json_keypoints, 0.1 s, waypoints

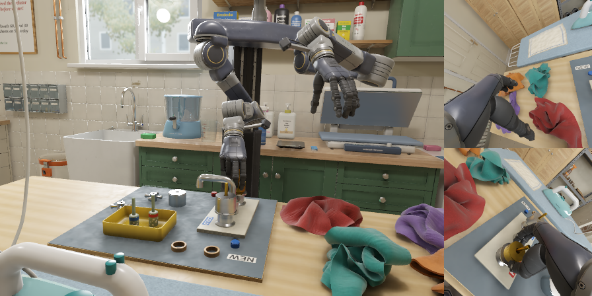R 399 -194 85, 0 0 -100, 96 -29 0, 37, tips 14 21 124, 24 73 125, 6 73 125, -10 42 56, -22 41 51. L 546 -14 310, 0 0 -100, -100 0 0, 96, tips 15 12 123, 21 -106 124, 4 -106 125, -13 -107 122, -28 -104 102. Base. Camera 1223 -492 352, -94 28 -18, 28 96 3
{"right": {"points": [399.0, -194.4, 204.7, 371.4, -185.9, 84.7, 426.3, -202.3, 84.6], "thumb": [14.3, 20.7, 124.1], "index": [24.0, 73.1, 125.3], "middle": [5.5, 72.7, 124.8], "ring": [-10.2, 42.3, 56.0], "little": [-21.8, 41.1, 51.2]}, "left": {"points": [546.3, -14.1, 429.6, 488.0, -14.0, 309.8, 604.0, -14.0, 309.5], "thumb": [15.0, 12.0, 123.1], "index": [21.1, -105.6, 124.2], "middle": [4.0, -106.2, 125.3], "ring": [-12.6, -106.9, 121.5], "little": [-28.2, -104.4, 102.2]}, "base": [0.0, 0.0, 0.000]}

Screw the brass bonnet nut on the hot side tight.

{"right": {"points": [399.8, -193.1, 205.2, 368.8, -185.6, 85.3, 430.0, -200.7, 85.2], "thumb": [15.2, 16.6, 124.1], "index": [24.4, 76.3, 125.1], "middle": [5.7, 75.0, 124.7], "ring": [-9.7, 41.2, 56.6], "little": [-21.4, 41.1, 51.2]}, "left": {"points": [546.1, -14.8, 429.6, 488.0, -14.7, 309.7, 604.0, -14.6, 309.5]}, "base": [0.1, 0.0, 0.000]}
